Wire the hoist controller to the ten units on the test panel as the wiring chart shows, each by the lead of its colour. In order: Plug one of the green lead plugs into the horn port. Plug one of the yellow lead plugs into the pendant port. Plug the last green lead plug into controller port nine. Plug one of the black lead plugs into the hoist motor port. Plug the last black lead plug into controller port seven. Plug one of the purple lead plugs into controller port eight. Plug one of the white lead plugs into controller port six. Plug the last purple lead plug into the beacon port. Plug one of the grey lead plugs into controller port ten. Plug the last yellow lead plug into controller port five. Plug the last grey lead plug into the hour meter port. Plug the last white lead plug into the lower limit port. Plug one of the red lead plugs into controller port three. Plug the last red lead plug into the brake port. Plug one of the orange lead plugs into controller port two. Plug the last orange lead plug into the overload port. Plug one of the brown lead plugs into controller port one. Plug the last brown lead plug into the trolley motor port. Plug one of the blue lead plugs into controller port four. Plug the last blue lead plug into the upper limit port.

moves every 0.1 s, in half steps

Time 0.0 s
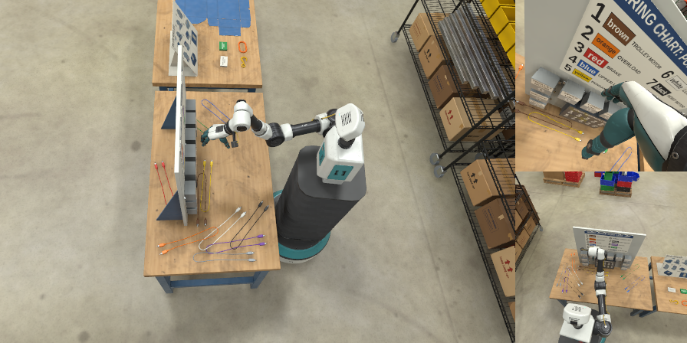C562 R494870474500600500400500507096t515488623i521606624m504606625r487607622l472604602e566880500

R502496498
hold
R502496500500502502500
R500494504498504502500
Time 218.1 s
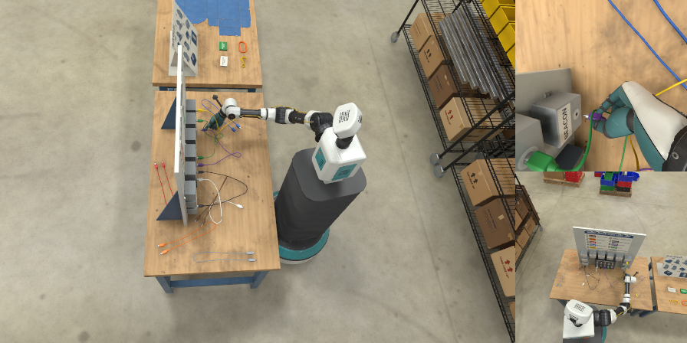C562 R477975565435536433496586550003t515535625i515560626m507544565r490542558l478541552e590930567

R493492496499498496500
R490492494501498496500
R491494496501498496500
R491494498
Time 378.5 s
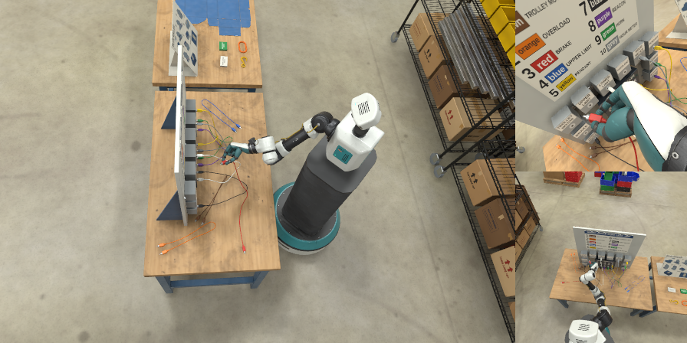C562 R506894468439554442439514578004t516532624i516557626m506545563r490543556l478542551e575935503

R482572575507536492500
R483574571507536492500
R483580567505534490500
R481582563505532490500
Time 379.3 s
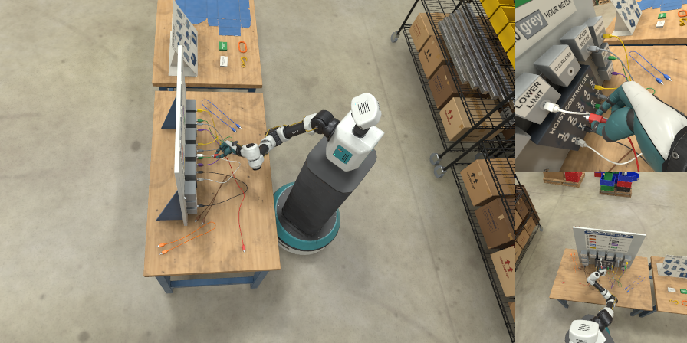C562 R496931496429566474480518596004t516532624i516557626m506545563r490543556l478542551e578938534

R471596538493518489500
R475592534491516489500
R500572528491512491500
R520546524492508493500t501515495i503484494
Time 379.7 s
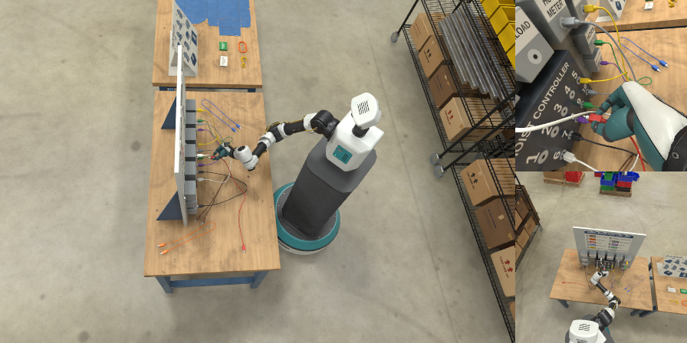C562 R493949503431569477492525597004t516532624i516557626m506545563r490543556l478542551e580937542

R521518514
R504502504
R472500496
R446504492
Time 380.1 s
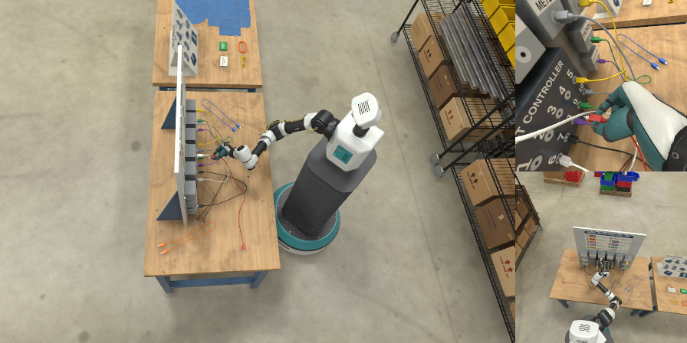C562 R491951504432569477493526596004t515532624i517557626m506545563r490543556l478542551e580937544

R439506489
R447504490
R468498496500500500500
R490496499
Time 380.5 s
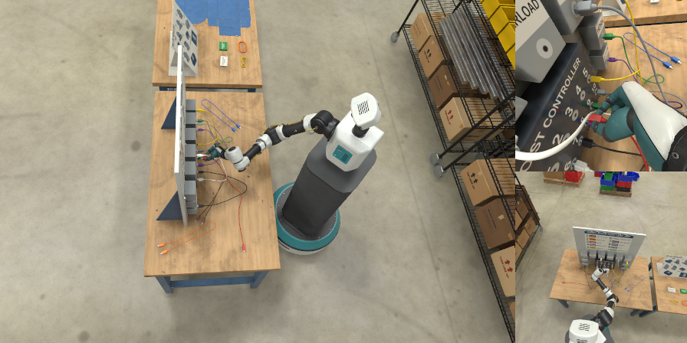C562 R481953503432570477493526596004t515532624i517557626m506545563r490543556l478542551e576936536

hold
hold
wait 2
R500496498
hold
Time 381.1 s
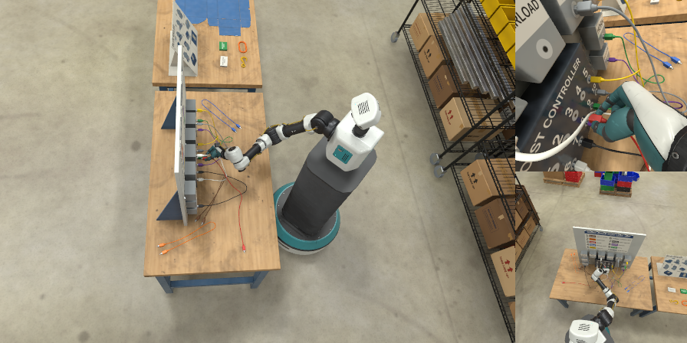C562 R481953503432570477493526596004t515532624i517557626m506545563r490543556l478542551e576936536

R500496498
hold
hold
hold
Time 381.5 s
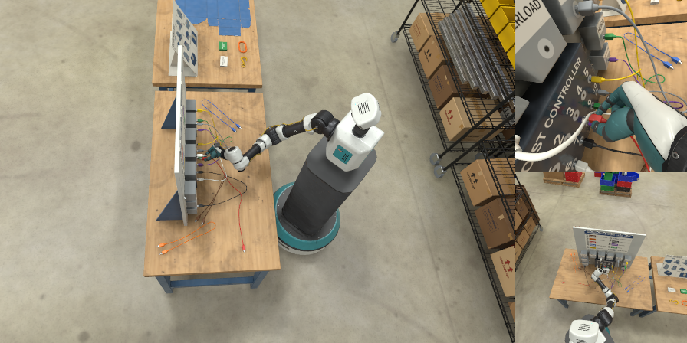C562 R481953502432570477493526596004t515532624i517557626m506545563r490543556l478542551e576936536

R496496498500504498500
R492496497500506496500
R490496495500506494500
R490496495500504494500
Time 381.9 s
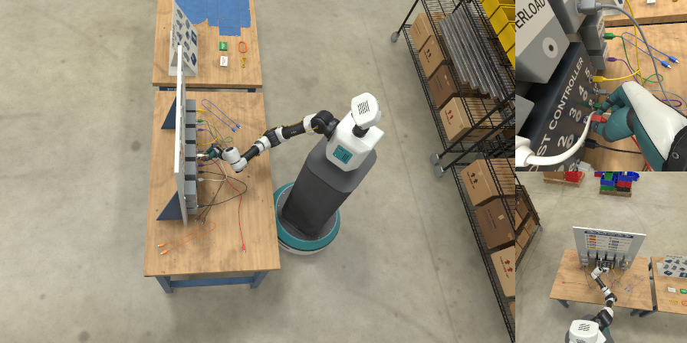C562 R479953502434572479497526597004t515532624i517557626m506545563r490543556l478542551e575936532

R490496497
R492496499500502500500
R494496500
R494496500
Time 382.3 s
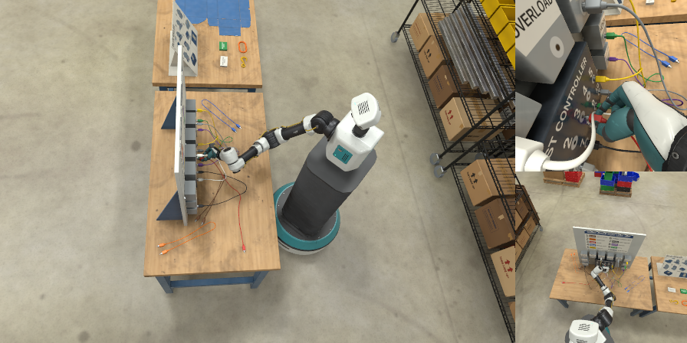C562 R477953502434572480499526597004t515532624i517556626m506545563r490543556l478542551e573935529

R494496500
R494496498
hold
hold
hold
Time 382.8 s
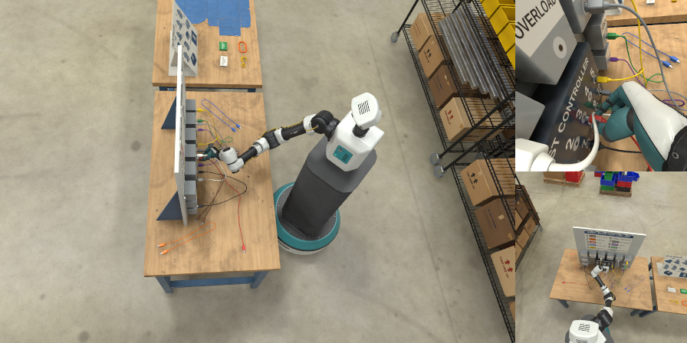C562 R476953502434572480499526597001t515534624i517555625m506545563r490543556l478542551e573935528

hold
hold
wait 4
R494494496t502517495i503482493
R490494493t503527489i505472486m500500501r500499501l500500501
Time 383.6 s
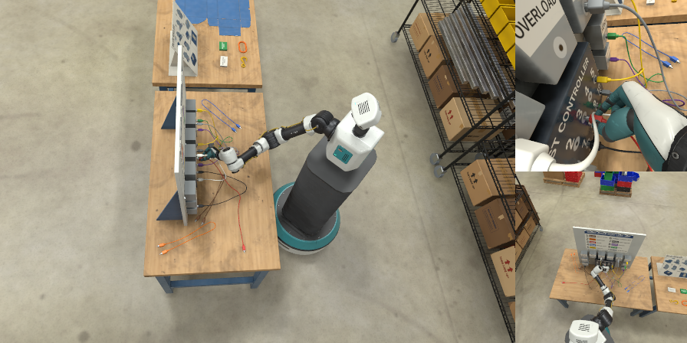C562 R476952502434572480499526597001t515534624i517555626m506545563r490543556l478542551e573935527

R489494491t504533484i506466480
R487496491t505533484i505465479
R485496491m500500499r500501499l501500500
R483496489t507533484i507464479
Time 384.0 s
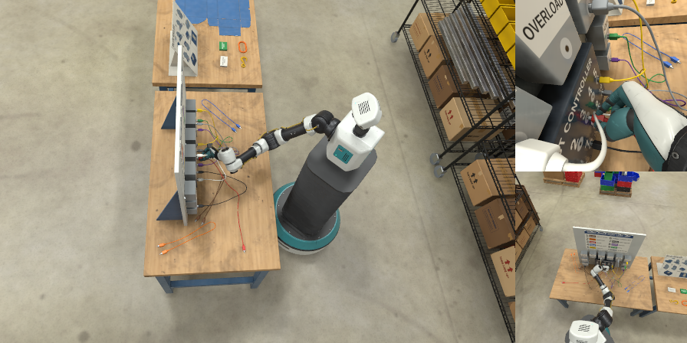C562 R474952501434573481499525597000t511536623i516556626m507545564r490543557l478542551e572934525

R483498487
R483498487
R487498487
R489498489
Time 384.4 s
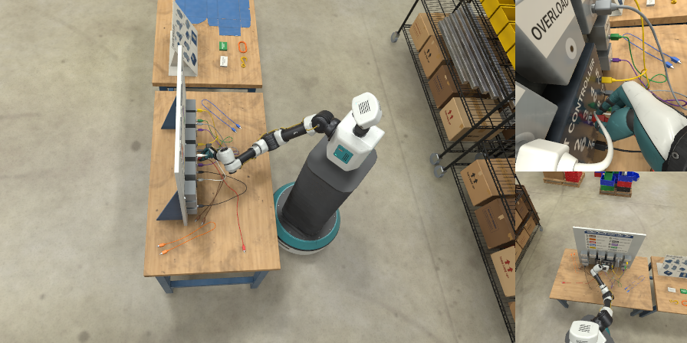C562 R473952501434573481500525597000t510536623i516557626m507545563r490543556l478542551e571934523

R495498492
R502500494
R508500497
R512500499t509535483i508461478
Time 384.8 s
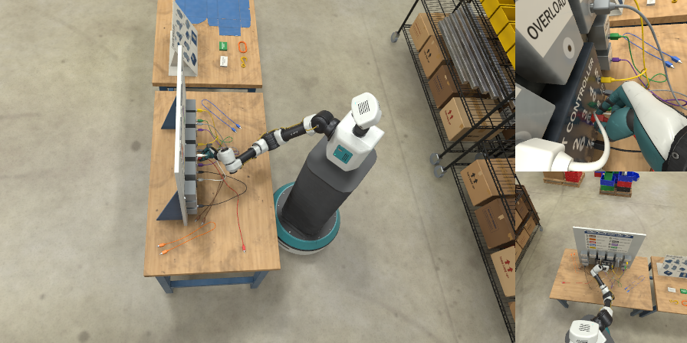C562 R474952501434572480499525597001t512535624i516557626m507545563r490543556l478542551e572934525

R512498499
hold
hold
hold
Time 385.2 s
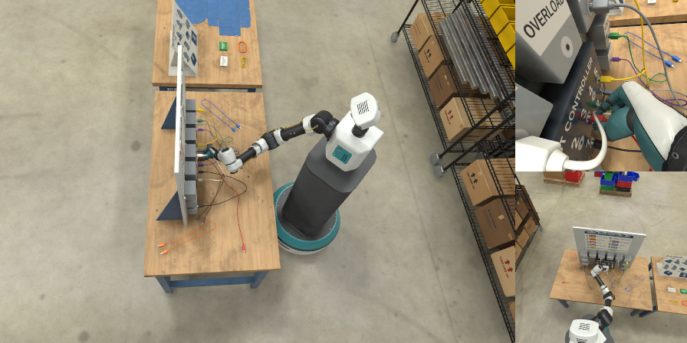C562 R474952501434572480499526597002t514535624i516558626m507545563r490543556l478542551e572934526

hold
R504494500500500500500
hold
hold
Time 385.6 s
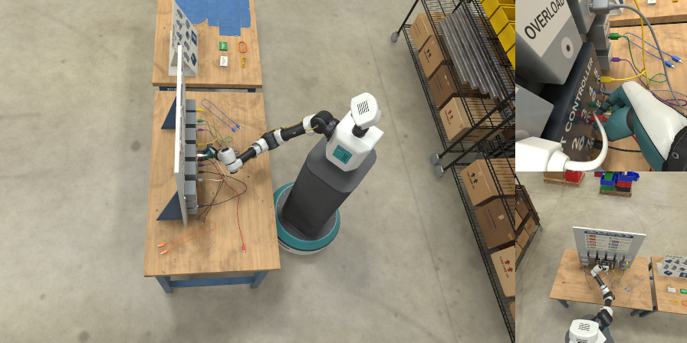C562 R474952501433572480499526597002t513535624i516558626m507545563r490543556l478542551e572934526

hold
R504496500
hold
hold
hold
R504496500
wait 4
Rt506534485i508463480
Rt504520492i504477490m500499504r500499502l501499502
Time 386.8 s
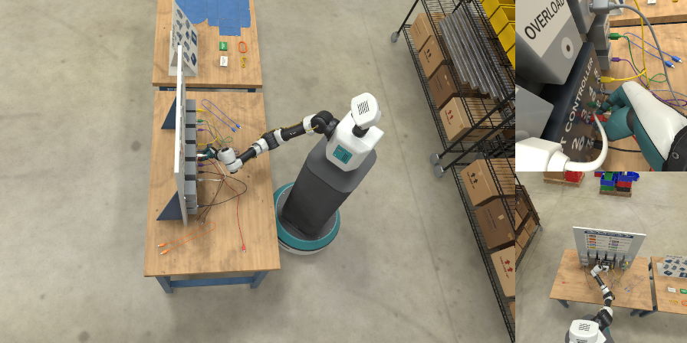C562 R474952501434572480499526597002t513534624i516557626m507545563r490543556l478542551e572934526

Rt502501499i500499497r500499505l500499503
Rt502492500i499511499m500499509r500498509l500498505
Rt502491500i499512499m500500505r500498507l500499503
R502494500t502491501i499512500
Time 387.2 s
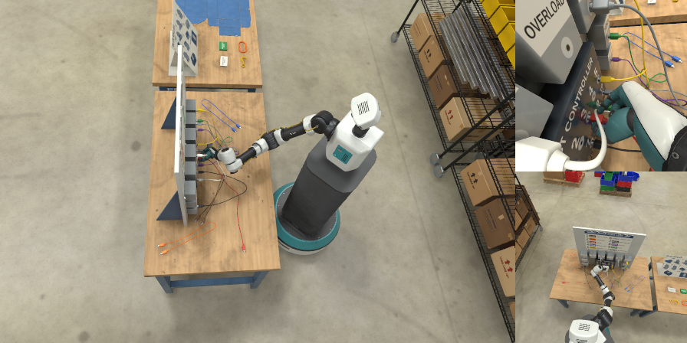C562 R474952501434572480499526597012t515528624i516565625m507543571r490541564l478540556e572934526

Rt500497501i499508500m500500502l500500502
Ri499502500r500500501
Rm500500502
Ri500498500m500500502l500500502
Ri500497500
hold
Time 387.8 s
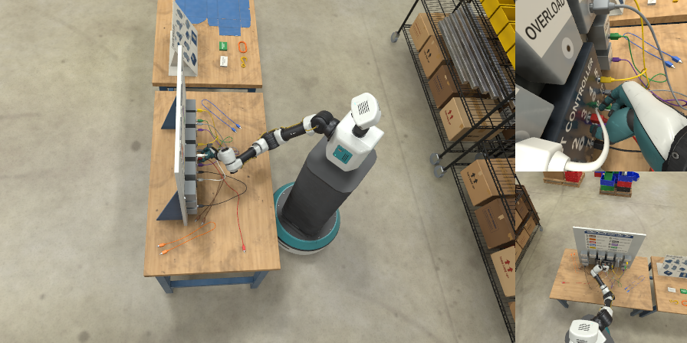C562 R474952501434572480499526597017t515525625i515569625m507543574r490540566l478540559e572934526

Rl501499501
hold
R512492501
R536482507
R555476510
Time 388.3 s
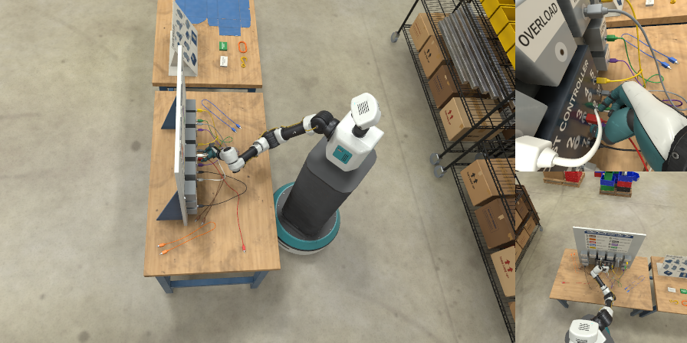C562 R477951501434572480499526597016t515525625i515569625m507543574r490540566l479539560e573935529

R563472511
R563474511
R565476511
R562468505500496502500
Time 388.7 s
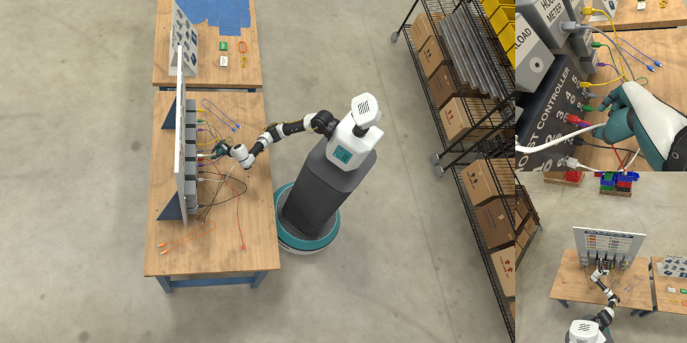C562 R492945504433572480498526597016t515525625i515569625m507543574r490540566l479539560e576935539

R555444488503486508500
R546424471505474514500
R539414457507468519500
R536418446507462519500
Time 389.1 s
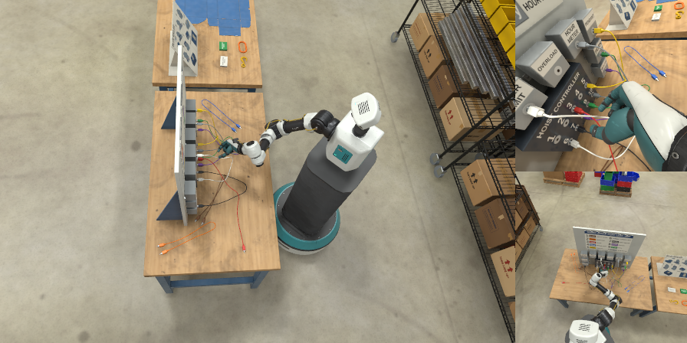C562 R501930497431565469477521595016t515525625i515569625m507543574r490540566l479539560e578935544

R535434432505456514500
R534458422503452508500
R530484414502450504500
R525508410502448500500
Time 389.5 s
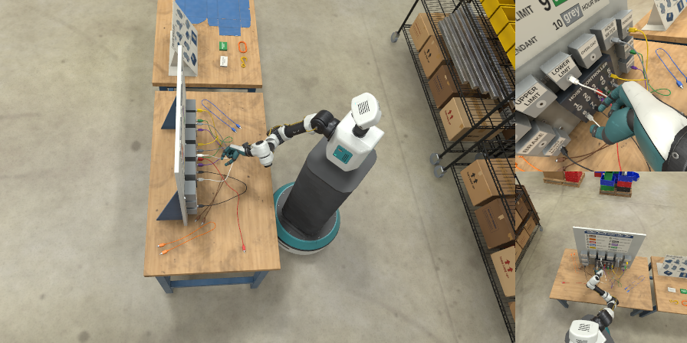C562 R507923480442563448445517582016t515525625i515569625m507543574r490540566l479539560e581939537

R521532409500450498500
R517548409500450496500
R514560413500452496500
R512566419502456496500
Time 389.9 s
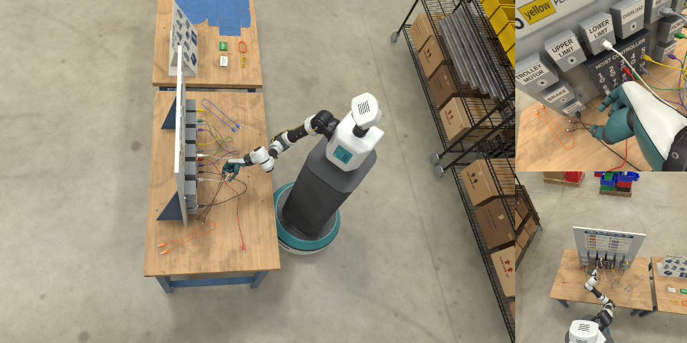C562 R511932463462564434423518561016t515525625i515569625m507543574r490540566l479539560e588946530

R512574423502458498500
R513576427500458498500
R515580431500460498500
R515576437500462500500
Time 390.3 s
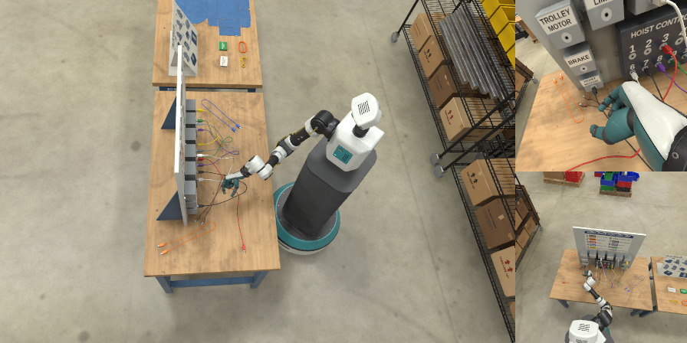C562 R514950446487566426407518533016t515525625i515569625m507543574r490540566l479539560e595950525

R514570443498466502500
R514562451498472502500
R513554461498476502500
R510540471498482500500
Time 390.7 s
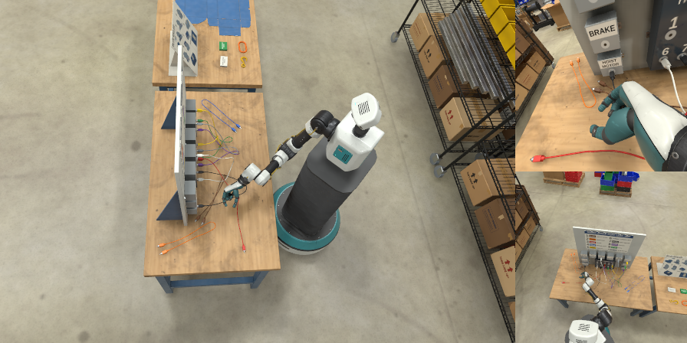C562 R517962436500565424403517515016t515525625i515569625m507543574r490540566l479539560e599951521

R505518486500492500500
hold
hold
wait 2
R502498500 B501502500
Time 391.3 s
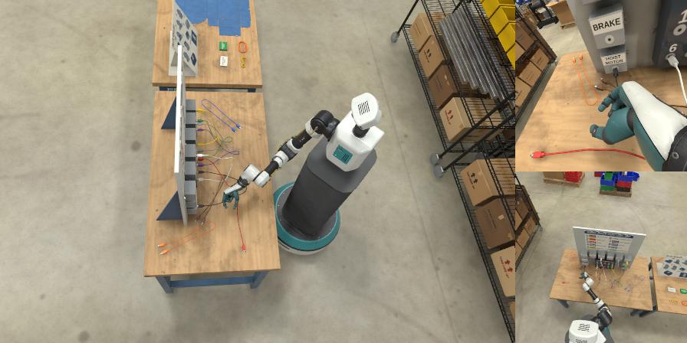C562 R517964435503565424402517511016t515525625i515569625m507543574r490540566l479539560e599952520

B508510499
B517522498
B526534496
B531541496
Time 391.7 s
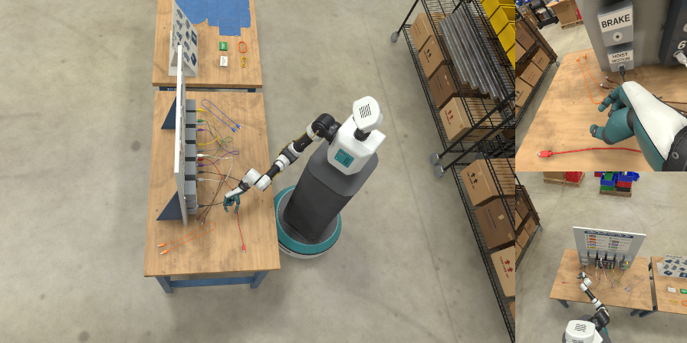C562 R519964429502565424402517512016t515525625i515569625m507543574r490540566l479539560e603952510

B533544496
B530540496
B524531497
B515519498
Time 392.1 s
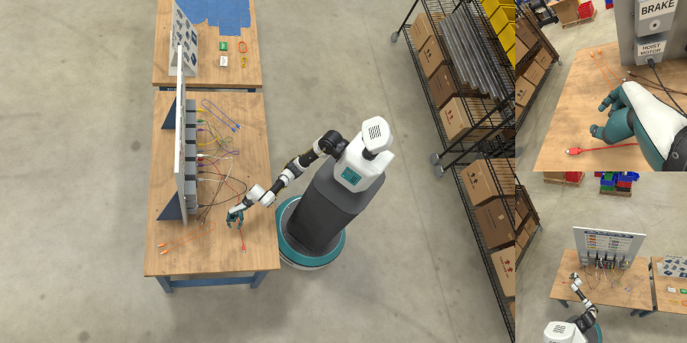C562 R524964407501565424402517513016t515525625i515569625m507543574r490540566l479539560e607952491

hold
hold
hold
hold
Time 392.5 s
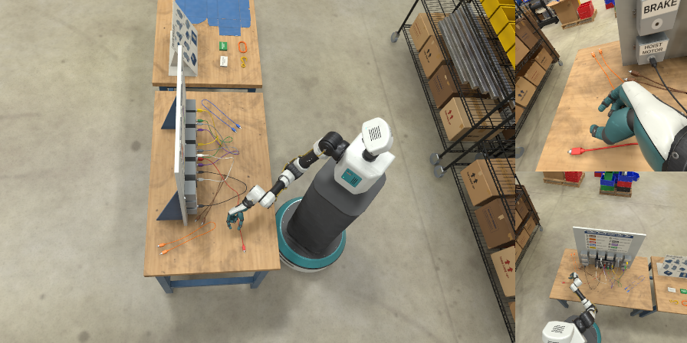C562 R524964406501565424402517513016t515525625i515569625m507543574r490540566l479539560e608952490

hold
hold
hold
hold
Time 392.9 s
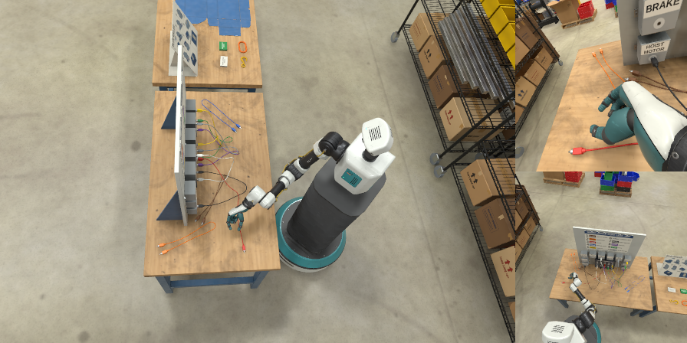C562 R524964405501565424402517513016t515525625i515569625m507543574r490540566l479539560e608952489

hold
hold
R515506487504488504500
R529518474505476510500
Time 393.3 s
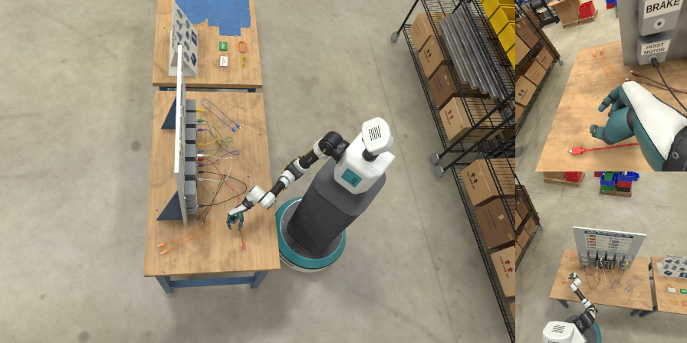C562 R524964405501565424402517513016t515525625i515569625m507543574r490540566l479539560e608952488

R540526464507468514500
R544530462507464518500
R548534463507468518500
R546542468505474516500
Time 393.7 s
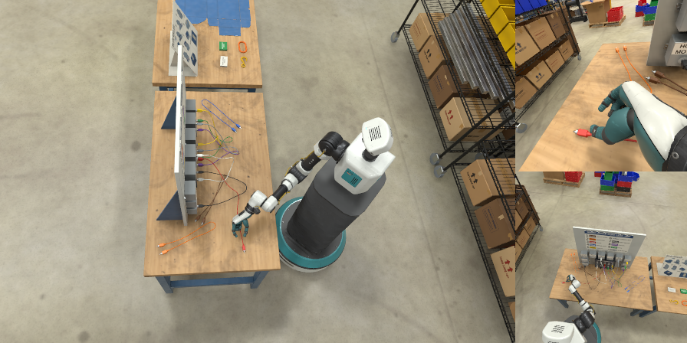C562 R534972397512570430401504487016t515525625i515569625m507543574r490540566l479539560e614954485

R531546480503486510500
R514546493
R504528498
R502510500
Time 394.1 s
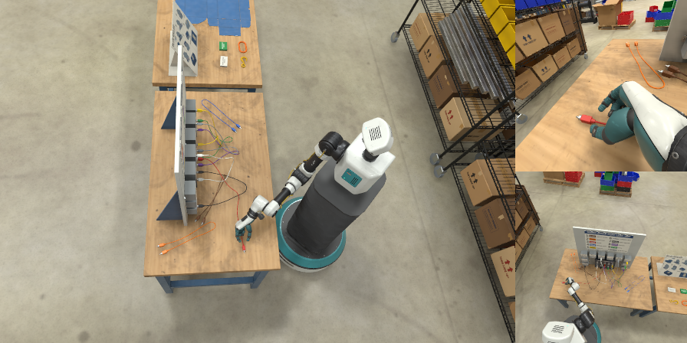C562 R538981394513572432402500481016t515525625i515569625m507543574r490540566l479539560e618955483

hold
hold
R504502494
R505508486
